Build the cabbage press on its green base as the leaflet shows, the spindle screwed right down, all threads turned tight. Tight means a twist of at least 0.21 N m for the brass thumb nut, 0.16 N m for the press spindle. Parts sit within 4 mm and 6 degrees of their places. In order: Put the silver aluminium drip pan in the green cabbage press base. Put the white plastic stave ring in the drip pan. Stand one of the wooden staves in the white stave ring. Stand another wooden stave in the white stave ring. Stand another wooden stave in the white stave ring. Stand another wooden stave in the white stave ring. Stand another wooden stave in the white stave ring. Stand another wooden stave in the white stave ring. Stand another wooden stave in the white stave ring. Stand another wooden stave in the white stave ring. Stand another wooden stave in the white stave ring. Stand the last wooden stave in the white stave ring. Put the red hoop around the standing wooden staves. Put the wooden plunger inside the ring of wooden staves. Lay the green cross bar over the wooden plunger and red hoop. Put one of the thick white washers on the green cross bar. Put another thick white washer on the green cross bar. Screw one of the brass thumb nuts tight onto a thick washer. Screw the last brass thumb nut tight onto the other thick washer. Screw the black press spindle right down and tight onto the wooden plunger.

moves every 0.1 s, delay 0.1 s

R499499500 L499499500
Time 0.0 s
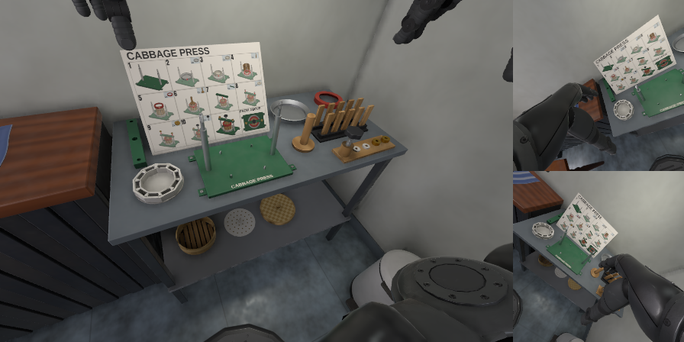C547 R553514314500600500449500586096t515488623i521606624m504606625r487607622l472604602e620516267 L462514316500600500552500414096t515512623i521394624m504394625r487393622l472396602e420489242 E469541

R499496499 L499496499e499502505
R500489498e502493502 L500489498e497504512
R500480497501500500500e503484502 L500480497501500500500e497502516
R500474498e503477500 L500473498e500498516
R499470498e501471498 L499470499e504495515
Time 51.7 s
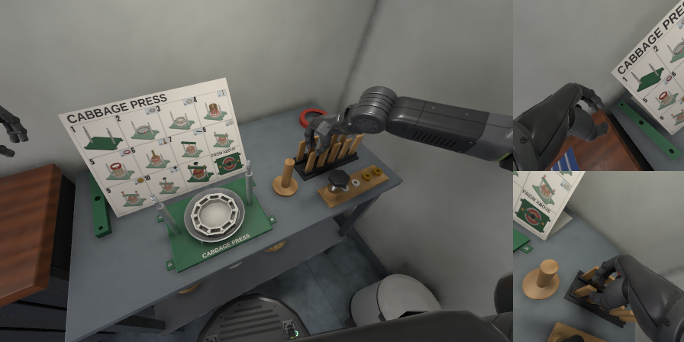C551 R542612362500600500457500590018t515530624i523563625m507563625r490540566l479540559e617553294 L368578330500600500524500403029t515475624i523431625m506431625r490460566l479461560e362545230 E491549

R501510499t500503500i500499500m499498500
R501507500t500505500i500496500m499496500
hold
R500501499t500504500i500496500m500496500
R500501499t500504500i500496500m500496500e499498501
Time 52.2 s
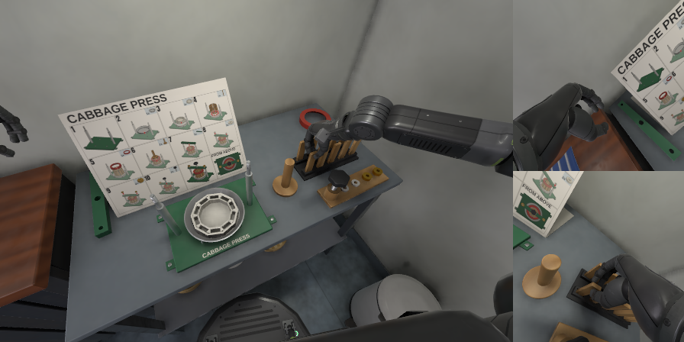C551 R542615362500600500457500590009t515535624i523559625m506559625r490540566l479540559e617554294 L368578330500600500524500403029t515475624i523431625m506431625r490460566l479461560e362545230 E491549

Rt500504500i500496500m500496500e499498501
R501500500t500499500i500496500m500498500
Rt500507498i500498499m500498499r500500499
Rt501515494i499496497m500495497r500500497l500500498
Rt502522492i498493497m500493496
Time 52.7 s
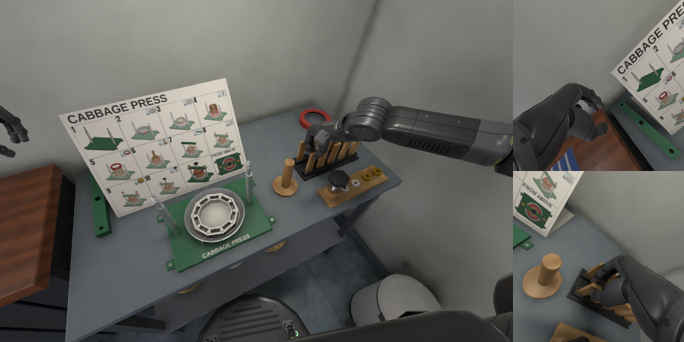C551 R542616362500600500457500590005t515537624i524557625m506557625r490540565l479540559e617554294 L368578330500600500524500403029t515475624i523431625m506431625r490460566l479461560e362545230 E491549

Rt502519492i498492497m500492496r500500497l501500497
Rt502517493i498491497m499491496r500500497
R501493499l501501498
R501481499r500500497l500500498
R497467499500498500500
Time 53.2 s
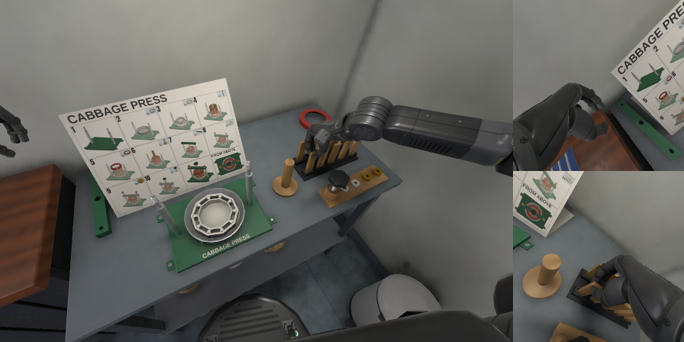C551 R542613362500600500457500590004t515538624i523557625m506557625r490540561l479540555e617553294 L368578330500600500524500403029t515475624i523431625m506431625r490460566l479461560e362545230 E491549

R491458499500496500500r500501497l500500498
R476462498500494500500e489485513
R455474496500494500500r500501498l500501498e478488525
R439487494500494500500e466493535
R433495494500494499500r500501498l500501498e458495538
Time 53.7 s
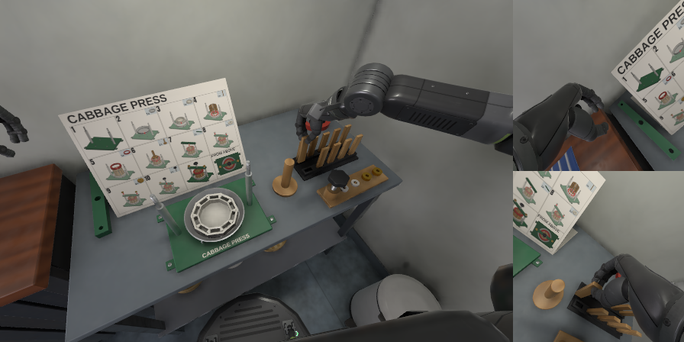C551 R527598360500600500449500586004t515538624i523557625m506557625r490541557l478541552e609547302 L368578330500600500524500403029t515475624i523431625m506431625r490460566l479461560e362545230 E491549

R433498492500494500500
R433499487500494500500
R435500480500494501500r499502499
R438499475501494500500e454499524
R440498469501494500500e452497521
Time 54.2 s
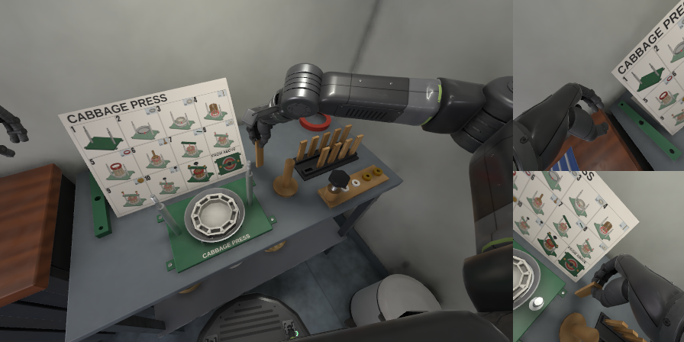C551 R494599353500600500440500580004t515538624i523557625m506557625r490543556l478541551e587547317 L368578330500600500524500403029t515475624i523431625m506431625r490460566l479461560e362545230 E491549

R443498464501494500500e453496517
R446499460500494501500e452499514
R449500459500495501500e453499511
R456503462500495500500e455501508
R462504468500494500500e462501505
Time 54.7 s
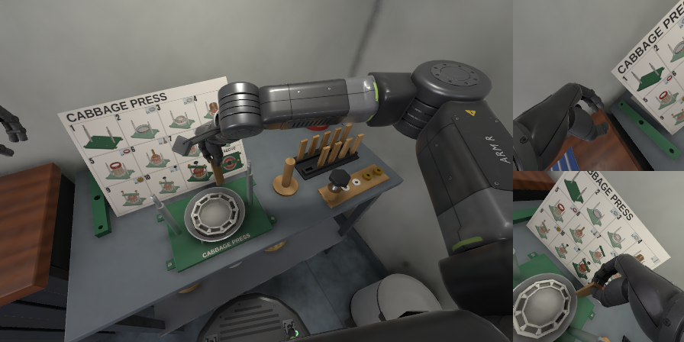C551 R468598334500600501433500574004t515538624i523557625m506557625r490543556l478541551e564546324 L369578330500600500524500403029t515475624i523431625m506431625r490460566l479461560e362545230 E491549

R474510477500495500500
R488515488500497501500
R498515496
R502508499500499501500 L502498499
hold
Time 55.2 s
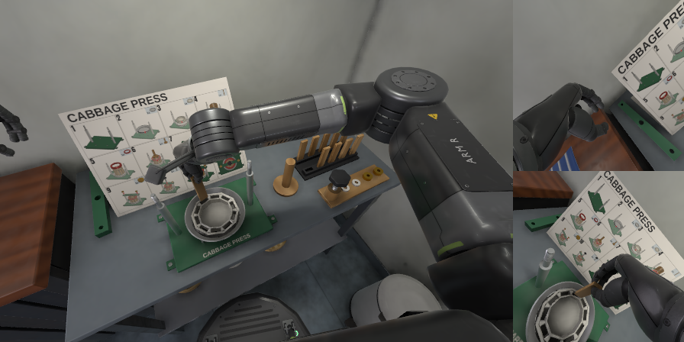C551 R461605328500600500429500571004t515538624i523557625m506557625r490543556l478541551e557549324 L369578330500600500524500403029t515475624i523431625m506431625r490460566l479461560e362545230 E491549

hold
hold
R502504498502498502500
R503509497504496504500
R503513497503496503500
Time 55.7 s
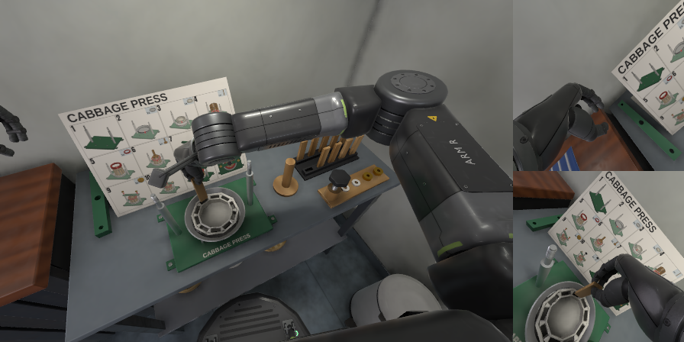C551 R461606328497600503428496569004t515538624i523557625m506557625r490543556l478541551e559551324 L369578330500600500524500403029t515475624i523431625m506431625r490460566l479461560e362545230 E491549

R502513498t501513496i499493498m500493497
R501512499t500504499i500498499m500498499
R501511500t500499500i500501500m500501500
R501507499t500499500i500502500
R501503500t500499500i500502500m500502500
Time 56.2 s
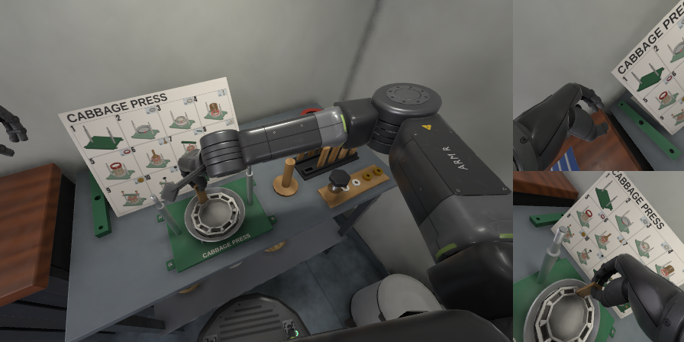C551 R461612328496600504426495567007t515536624i523559625m506558625r490543556l478541551e559555324 L369578330500600500524500403029t515475624i523431625m506431625r490460566l479461560e362545230 E491549

Rt500498500i500502500m500502500
Rt500497500i500503500m500504500
Rt500497500i500502500r500499501l500500501
Rt500497500i500502500r500498504l500500503
Rt500497500m500501500l500499503
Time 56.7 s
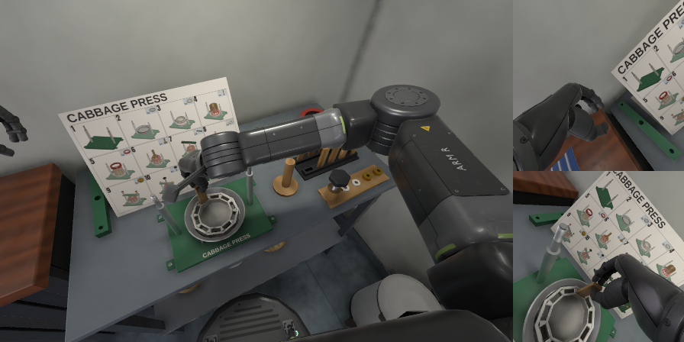C551 R461613328496600504426495567014t515533624i523562625m506562625r490542557l478541552e559556324 L369578330500600500524500403029t515475624i523431625m506431625r490460566l479461560e362545230 E491549

R501494499m500501500r500499506l501498505
R501487499l501499503
R504478501500501500500l500500503e501484500
R508471505500504500500r500500502l500500502e505479500
R519472513500506500500r500500502
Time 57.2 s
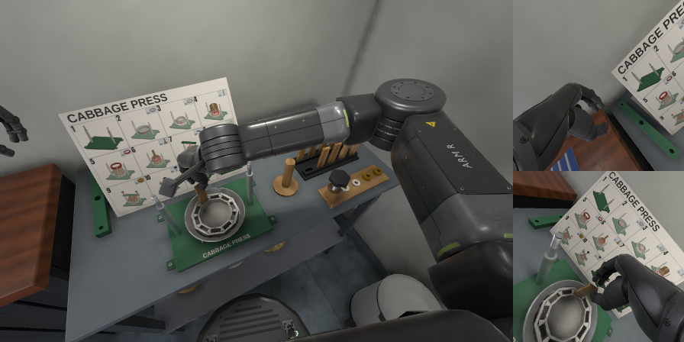C551 R462606329496600504428495569017t515531624i523563625m506563625r490541563l478540557e560551324 L369578330500600500524500403029t515475624i523431625m506431625r490460566l479461560e362545230 E491549

R534481524499506500500r500500502l501500501
R547490534499505500500i501500500r500500502l501500501
R553496539499505500500e547496489
R555498540500505499500r500499501
R555499537500505499500l500499501
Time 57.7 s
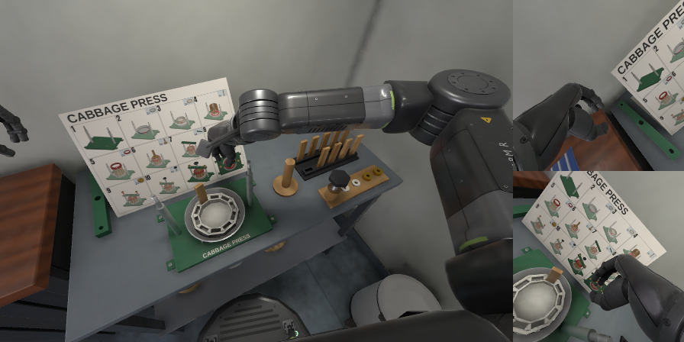C551 R483601345497600503434496575017t515531624i524563625m506563625r490541566l479540559e580547320 L369578330500600500524500403029t515475624i523431625m506431625r490460566l479461560e362545230 E491549

R557498533500506500500
R561499530499507500500e541499479
R563499526499506499500e542497476
R565499522499506499500e539498474
R566500517499506499500e538501472
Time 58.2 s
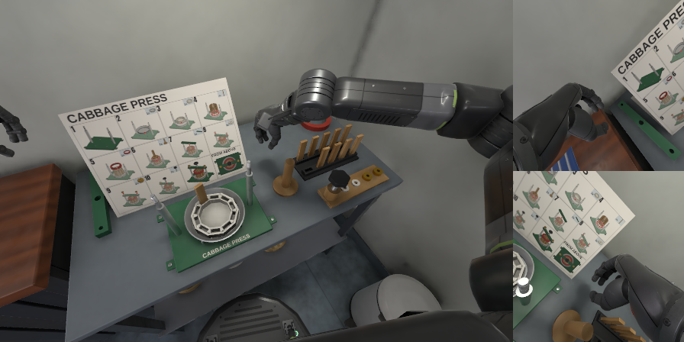C551 R512601360499600502442498582017t515531624i524563625m506563625r490540566l478539560e601547309 L369578330500600500524500403029t515475624i523431625m506431625r490460566l479461560e362545230 E491549

R566499513500506500500e538500468
R565502509500506500500
R563503507500505500500
R557509506499505499500
R547513505499505499500
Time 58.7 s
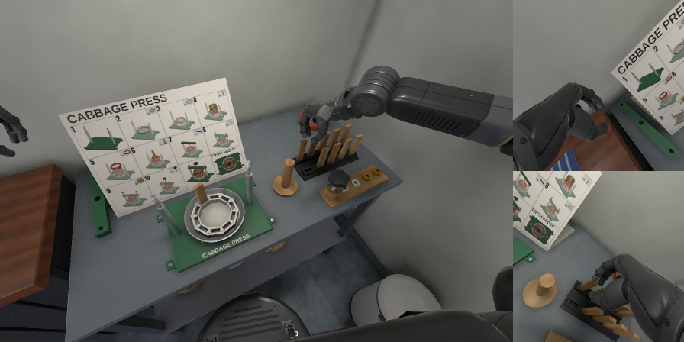C551 R543603365499600501450498587017t515531624i524563625m506563625r490540566l478539560e617549294 L368578330500600500524500403029t515475624i523431625m506431625r490460566l479461560e362545230 E491549

R533517504499505499500
R520519502499505499500
R509515501
R504508500500502500500
R501501500
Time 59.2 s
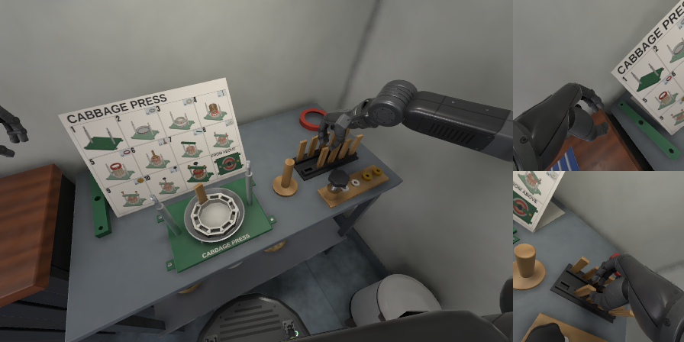C551 R553610366500600500456500590017t515531624i524563625m506563625r490540566l478539560e620551290 L368578330500600500524500403029t515475624i523431625m506431625r490460566l479461560e362545230 E491549

hold
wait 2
R500505500
R499510500
R500513500
R500511500t500502500i500498500m500498500
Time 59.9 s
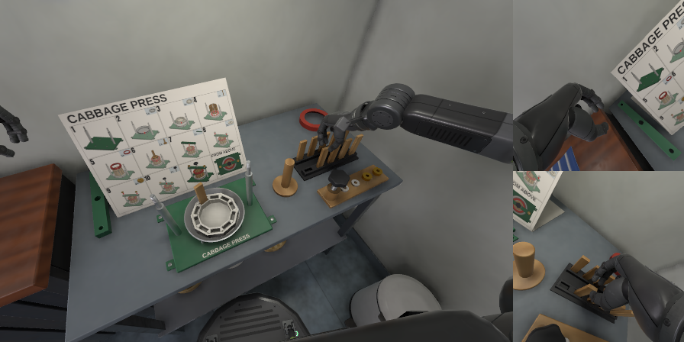C551 R552613367500600500456500590017t515531624i524563625m506563625r490540566l478539560e620552291 L368578330500600500524500403029t515475624i523431625m506431625r490460566l479461560e362545230 E491549

R500506500t500504500i500496500m500496500
R500503499i500496500m500496500
Rt500504500i500495500m500495500
R501501499t500503500i500495500m500495500
Rt500503500i500495500m500495500
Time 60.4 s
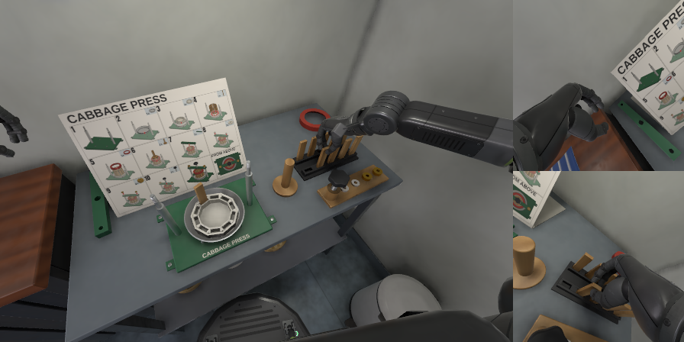C551 R552615367500600500456500590008t515535624i524558625m506558625r490540566l478539560e619553291 L368578330500600500524500403029t515475624i523431625m506431625r490460566l479461560e362545230 E491549

R501501500t501500500i499499500m501500500
Rt501508497i499497498m500498498r500500499l500501499
Rt502516494i498494497m500495496r500500497l501500497
Rt502520493i498492497m499491496l501501497
Ri498491497r500500497
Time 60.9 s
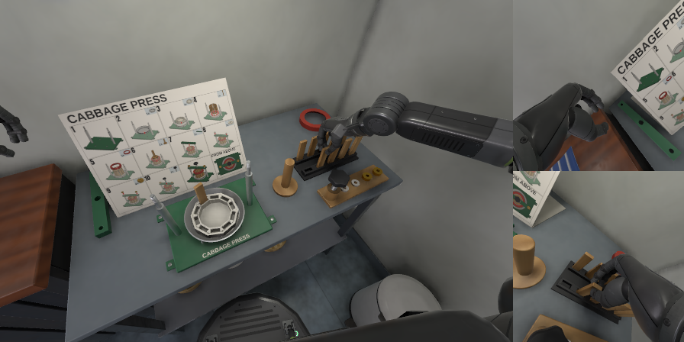C551 R553616367500600500456500590004t515537624i524556625m506556624r490540564l479539558e619553291 L368578330500600500524500403029t515475624i523431625m506431625r490460566l479461560e362545230 E491549

Rr500500497l501501498
R500492499t501517493l500500498e500495500
R500480499r500500497l500500498e501491499
R496466499500501500500e500488500
R490459498499504500500r500501497l500501498e498487503
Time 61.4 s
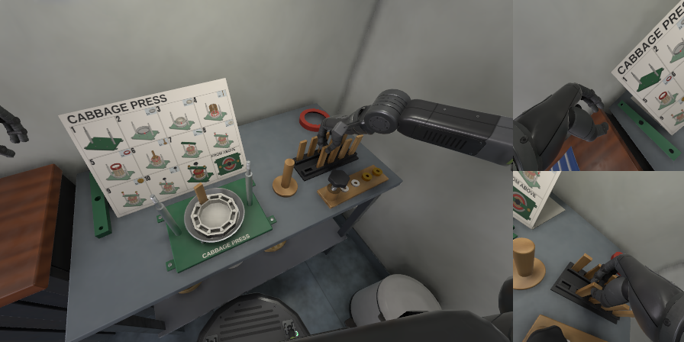C551 R552611367500600500456500590004t515537624i524556625m506556625r490540560l479540554e620551291 L368578330500600500524500403029t515475624i523431625m506431625r490460566l479461560e362545230 E491549

R474461497500505500500
R453475495500505500500
R436488494500505499500r500501498l500501498
R429495493500505500500e458495542
R431498490500505500500e453493540
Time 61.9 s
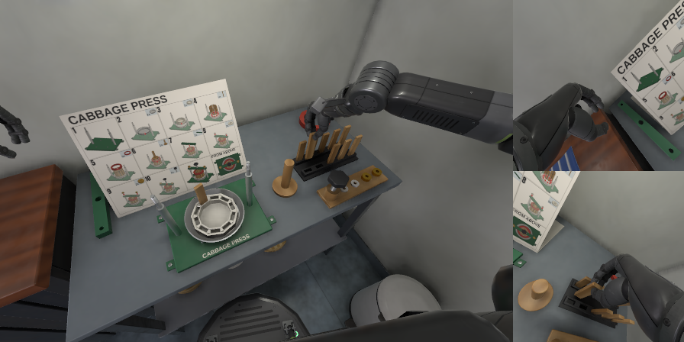C551 R532599365500600500464500593004t515537623i524556625m506556625r490541557l478541552e608547304 L368579330500600500524500403029t515475624i523431625m506431625r490460566l479461560e362545230 E491549

R432499485500505500500r500501499e452494536
R433498479500506500500e448495533
R436500473500506500500e446498529
R438499468500505500500e443499525
R441499463500505500500e444497520
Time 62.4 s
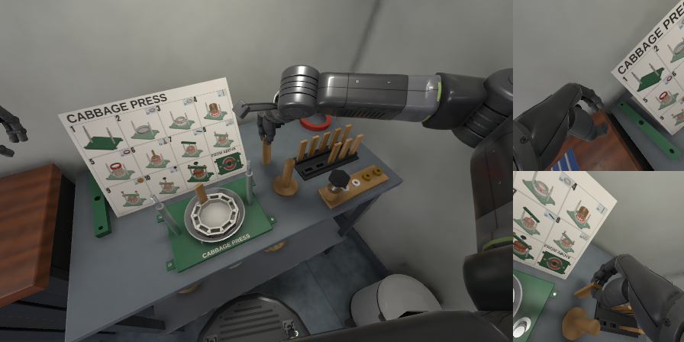C551 R499598355500600500473500596004t515537623i524556625m506556625r490542556l478542551e582544319 L368578330500600500524500403029t515475624i523431625m506431625r490460566l479461560e362545230 E491549

R445499460500505500500e442498516
R448500458500504500500e442499512
R453502461500504500500e444502508
R460503466500505501500e448501503
R472509475500505501500
